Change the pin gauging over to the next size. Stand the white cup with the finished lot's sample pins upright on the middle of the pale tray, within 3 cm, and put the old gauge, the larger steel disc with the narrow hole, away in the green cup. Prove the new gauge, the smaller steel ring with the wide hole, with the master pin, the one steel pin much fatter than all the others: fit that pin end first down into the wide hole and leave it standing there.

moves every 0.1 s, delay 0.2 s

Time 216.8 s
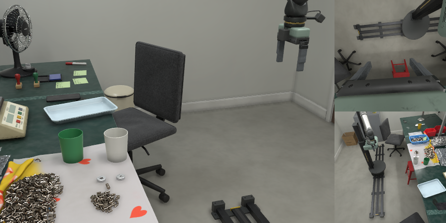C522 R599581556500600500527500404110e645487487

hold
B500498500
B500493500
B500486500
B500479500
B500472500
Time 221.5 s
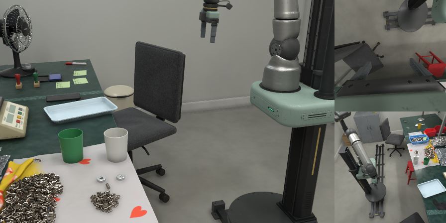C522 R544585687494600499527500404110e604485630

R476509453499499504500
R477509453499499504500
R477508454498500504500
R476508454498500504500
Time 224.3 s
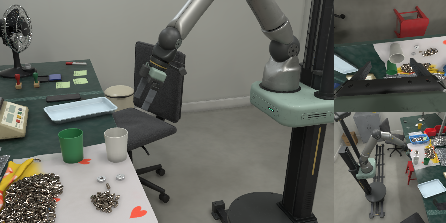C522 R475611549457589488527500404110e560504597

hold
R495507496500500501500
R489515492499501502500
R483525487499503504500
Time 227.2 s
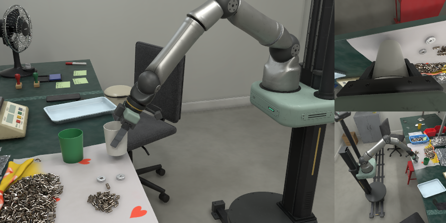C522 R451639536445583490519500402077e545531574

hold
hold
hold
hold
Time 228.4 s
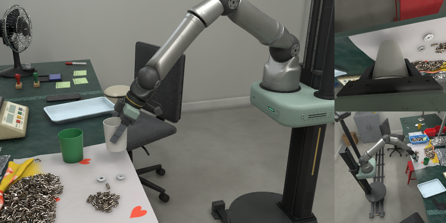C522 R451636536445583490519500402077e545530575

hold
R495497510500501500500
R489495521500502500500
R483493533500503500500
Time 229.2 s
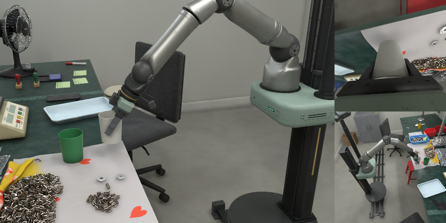C522 R445633549445583492515501401077e541528584

R476499547501503500500
R477500547500503500500
R477500547500504500500
R477500547500504500500
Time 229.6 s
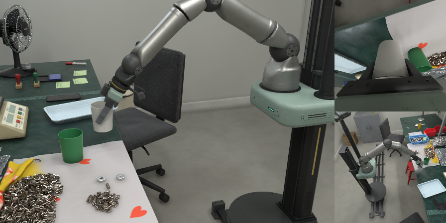C522 R434632570445583495510500401077e535530598

R476500546500504500500
R476500547500504500500
R477500547500504501500
R477500547500503501500
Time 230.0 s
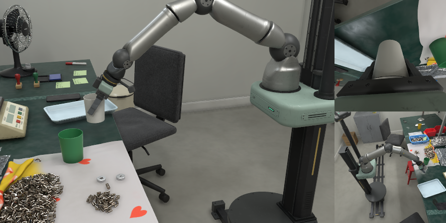C522 R424632590445583498504500400077e530535611

R477500546500503500500
R476500547500504500500
R477500546500504501500
R477500546500504501500
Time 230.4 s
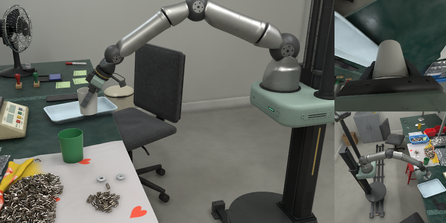C522 R413633611444583501499500400077e526543623

R478501544500503500500
R481507537500503500500
R486514528
R492518515
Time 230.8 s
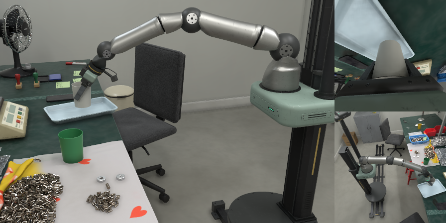C522 R403633631445583504494500400077e522557632

R497519507500501501500
R499519501
R500517499500500500524
R500509500
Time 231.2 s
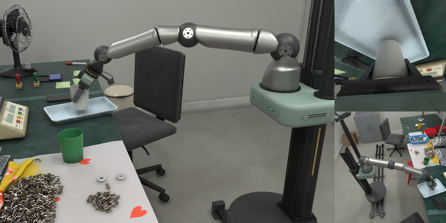C522 R399640639444583505491500400077e520570634

hold
hold
hold
hold
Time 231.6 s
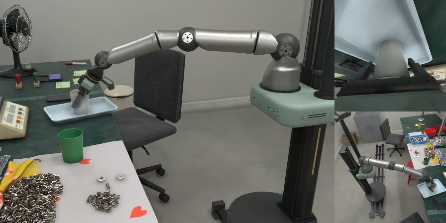C522 R399645639444583505491500400101e519574634

hold
hold
hold
hold
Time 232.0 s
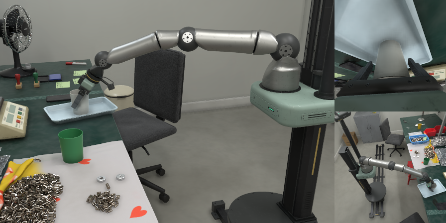C522 R399645639444583505491500400101e519574634

hold
R508493499
R517484498e507454512
R528474497e514438512
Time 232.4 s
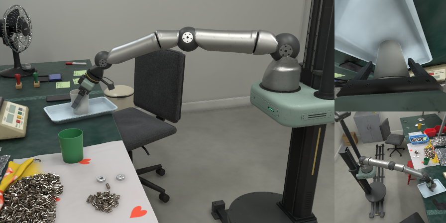C522 R399645639444583505491500400101e519574634

R535472492500499499500e519435506
R537475482500497499500e520442498
R535483470500495499460e517454491
R528494458500493498460
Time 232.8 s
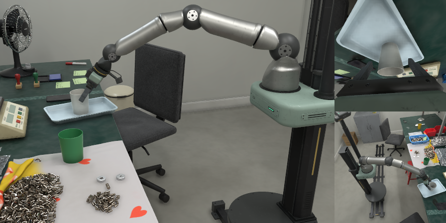C522 R410635637444583505492500400101e525549638

R522500451500492498460
R519504449500491498475
R519505450501491498500
R519505450501491498500
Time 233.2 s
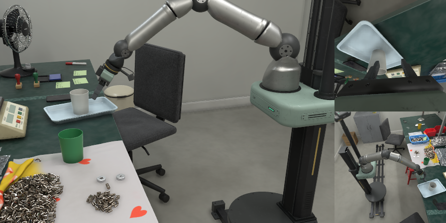C522 R422631624445583500500500400061e531534631

R519504448500491499500
R519504449500492499500
R519505450500492498500
R519505450500491498500
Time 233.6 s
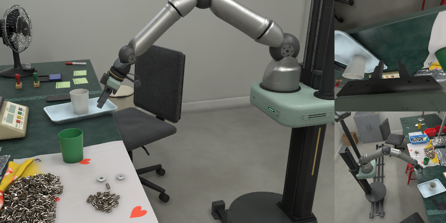C522 R431633598447585493515501401037e533529621

R520504450500491499500
R520504450501491499500
R520504450501491499500e502501481
R519504450500491499500e501503483
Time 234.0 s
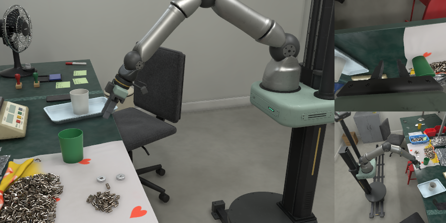C522 R439635579450586487526501403037e534528611

R519505450500491498500e501504480
R520504449500491498500e502504478
R520504450500491499500e502505479
R520504450500491499500
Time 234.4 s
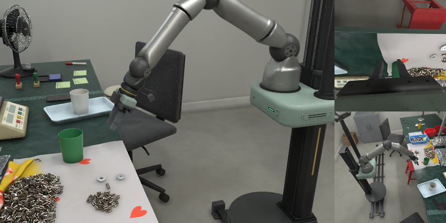C522 R448637554454587481541501409037e535528602

R519505450500492499500
R519505451500492499500
R518505452500492499500
R514508454500494499500
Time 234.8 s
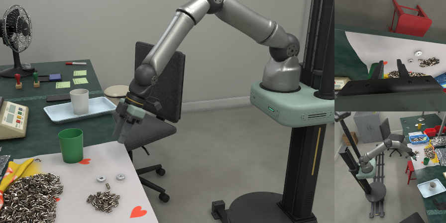C522 R457639532459588475552500415037e536531592

R509511458500496499500
R505512468
R502510478
R501505489
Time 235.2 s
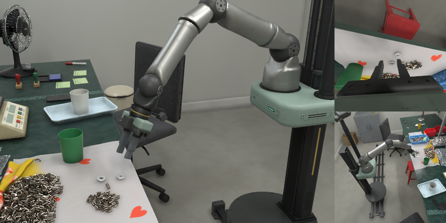C522 R463642514462588472560500420037e536538582

R500501497
R499499500
hold
hold
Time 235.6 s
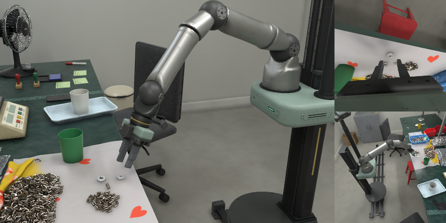C522 R464645506463588472560500420037e536542578

hold
hold
hold
hold
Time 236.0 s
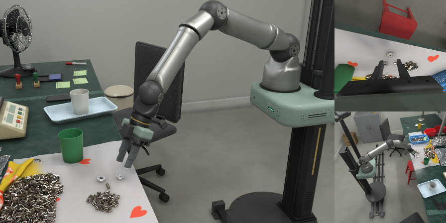C522 R464645506463588471560500420037e536542578

hold
hold
hold
hold
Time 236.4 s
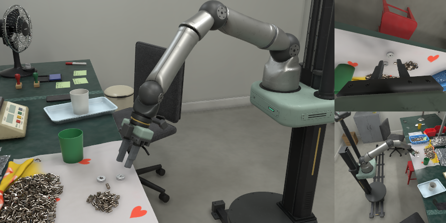C522 R464645506463588471560500420037e536542578

hold
hold
hold
hold
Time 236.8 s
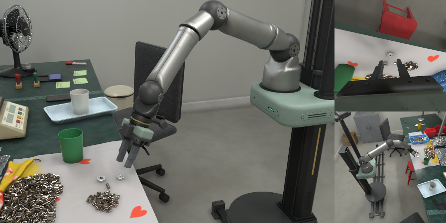C522 R464645506463588471560500420037e536542578

hold
hold
hold
hold
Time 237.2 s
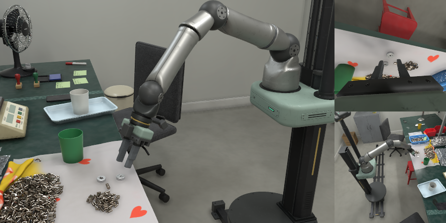C522 R464645506463588471560500420037e536542578

hold
hold
hold
R500501499
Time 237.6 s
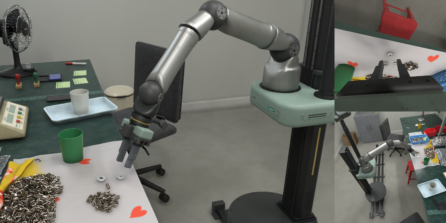C522 R464645506463588471560500420037e536542578

R497506497
R493512495
R492517494
R492517494
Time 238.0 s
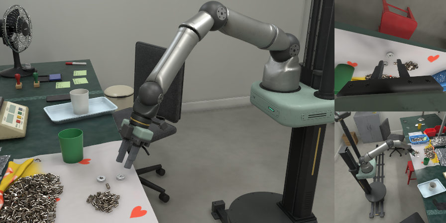C522 R463646505463588471560500420037e536544577

R495513496
R498509499
R500505500
R500503500
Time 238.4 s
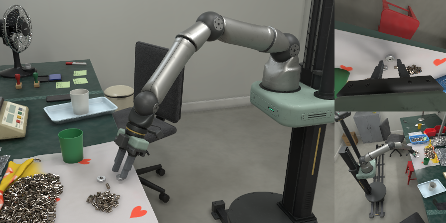C522 R460653503463588471560500420037e534552575

hold
hold
R500500500500500500484
hold
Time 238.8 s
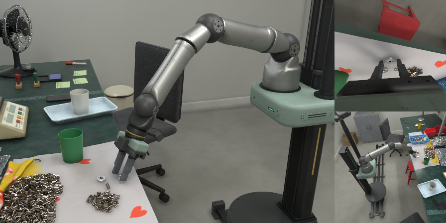C522 R460654503463588471560500420037e534553575

hold
hold
R501494499500501501500
R503484497500504501494
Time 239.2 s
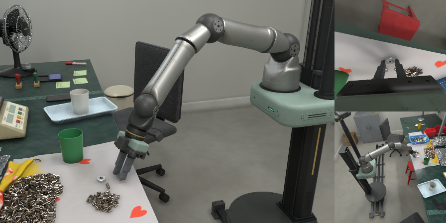C522 R460654503463588471560500420027e534553575

R505470495499507502500
R507459494499510502500e519469492
R505452496499511503500e520468494
R498453501499511503500e518472497
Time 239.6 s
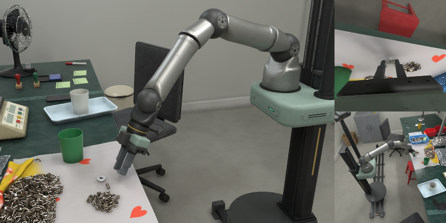C522 R461648502460587473556500417027e537547572

R487463511499509502500
R475479521499506501500
R468492527
R466499529
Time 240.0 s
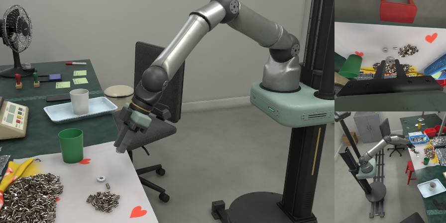C522 R460628503452585478542500409027e544535572

R467501529
R467501529
R467501529
R466501529
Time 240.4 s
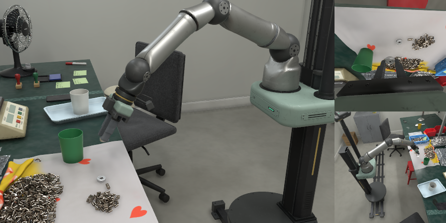C522 R446626515452585479540500408027e537538580

R467501529
R467501528
R471501525500501501500
R478501520
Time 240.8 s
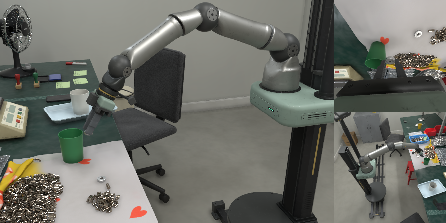C522 R431627528452585479540500408027e530546588

R487500512
R494500505
hold
hold
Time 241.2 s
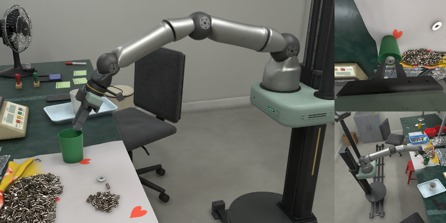C522 R421627537451585479539500408027e526554592

hold
hold
hold
R500500499
